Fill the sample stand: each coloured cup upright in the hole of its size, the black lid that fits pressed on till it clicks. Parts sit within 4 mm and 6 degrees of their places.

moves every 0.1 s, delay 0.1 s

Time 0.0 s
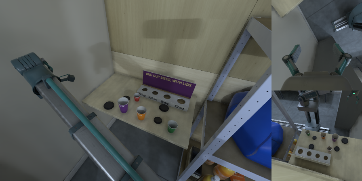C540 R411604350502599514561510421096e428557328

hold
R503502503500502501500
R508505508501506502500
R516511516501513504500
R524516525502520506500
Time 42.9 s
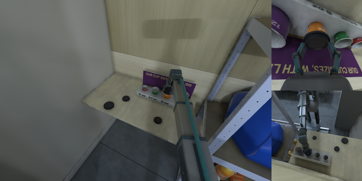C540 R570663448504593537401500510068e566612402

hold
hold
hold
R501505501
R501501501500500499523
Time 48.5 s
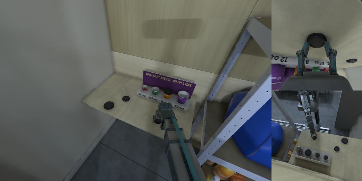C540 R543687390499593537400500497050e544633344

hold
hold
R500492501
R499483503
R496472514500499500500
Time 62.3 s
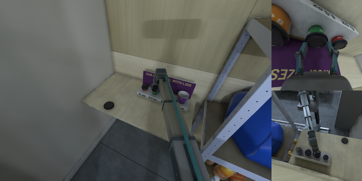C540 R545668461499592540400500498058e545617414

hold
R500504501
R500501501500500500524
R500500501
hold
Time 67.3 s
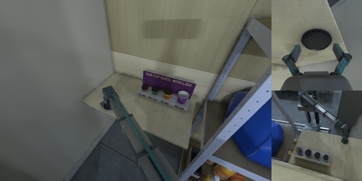C540 R440689429481592533412500452096e463635388

hold
hold
R500500500500500499471
hold
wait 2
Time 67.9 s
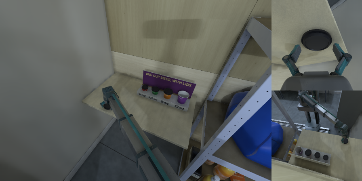C540 R440689429482593533412500452096e462635388

hold
hold
hold
hold
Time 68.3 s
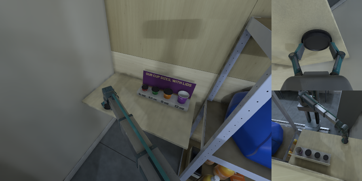C540 R440689429482593533412500452078e462635388

hold
hold
R501491500
R504482500
R517471500500501500500
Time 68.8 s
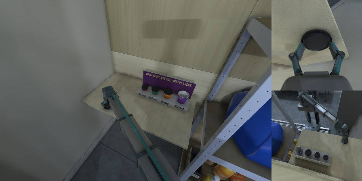C540 R440688429482593533412500452078e462634388

R532466501500503501500
R549469501500506501500
R560473502500509500500
R567479502500510500500
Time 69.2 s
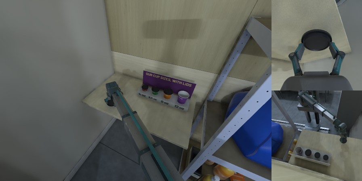C540 R451678430483592534410500456078e470626388

R570482502500510499500
R571484502500510500500
R570484502500510500500
R570485502500510500500
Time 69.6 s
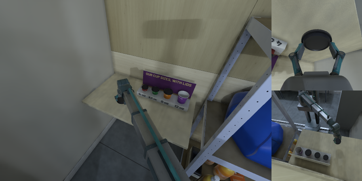C540 R473671430487592536406500466078e487620387

R571485501500509499500
R571484501500509499500
R571484502500509499500
R571484502500510499500
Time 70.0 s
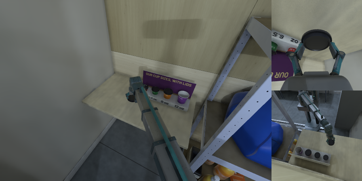C540 R496666431490592537403500476078e505616386

R571485502500510500500
R571485501500510500500
R571484502500510500500
R570485502500509499500
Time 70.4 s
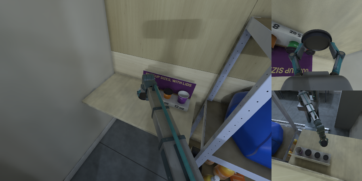C540 R519661431494592538401500487078e523612385

R570485502500509499500
R571485501500509499500
R571484501500510500500
R571484501500510500500
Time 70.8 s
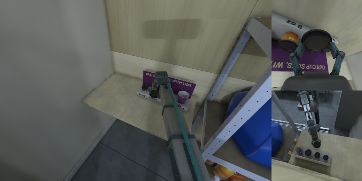C540 R542656432499593538400500497078e541607386

R571485502500510500500
R571485502500510499500
R571485502500510499500
R571485502500510499500
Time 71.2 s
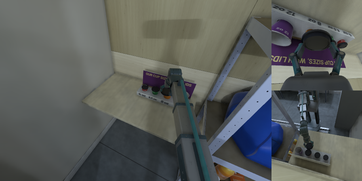C540 R565651432503593538400500508078e559603386

R571488502500510500500
R568495501500510500500
R563502501500509500500
R550508501500507499500
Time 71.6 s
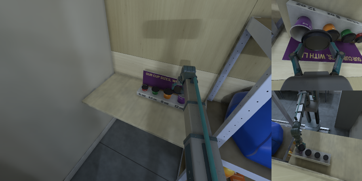C540 R587648433507593537402500519078e577599388

R535511501500505499500
R520510500
hold
R503502500500501500500
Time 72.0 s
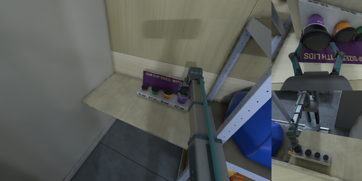C540 R598651433509593537403500524078e587602388

hold
hold
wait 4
R500507500
R500513501
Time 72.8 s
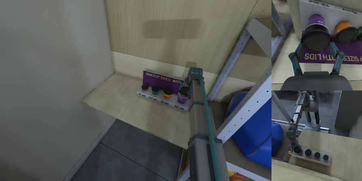C540 R599652433509593537403500524078e587602388

R500517501
R500516501
R500514501
R500511500
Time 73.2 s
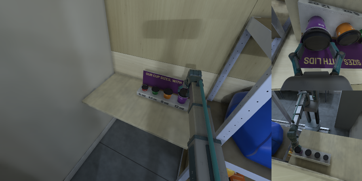C540 R599656433509593537403500524078e587606389

R500510500
R500509500
R500509500
R500509500
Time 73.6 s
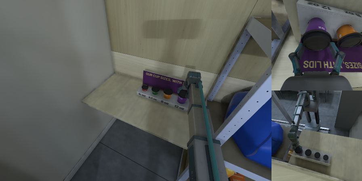C540 R599659434509593537403500524078e587609389

hold
hold
R501508501
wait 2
R500504501
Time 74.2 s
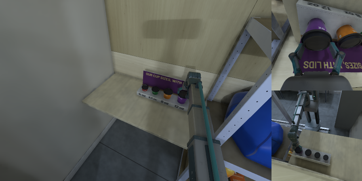C540 R599660434509592537403500524078e588610389

R500501501499500499518
R500500501
hold
hold
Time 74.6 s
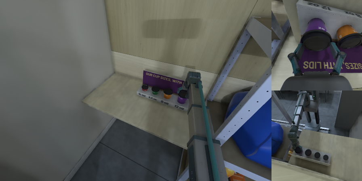C540 R599660434510593536403500524085e587609389

hold
hold
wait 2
R500492500
R500482499
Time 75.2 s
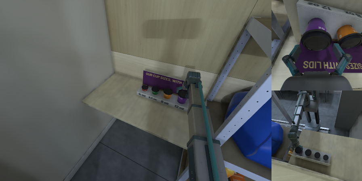C540 R599660434510593536403501524096e587609389

R499467494
R497455488
R494451475
R491452464
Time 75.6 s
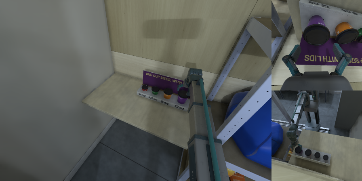C540 R598651432510593536403501524096e587602387

R489459456
R489466454
R490475461
R493482470
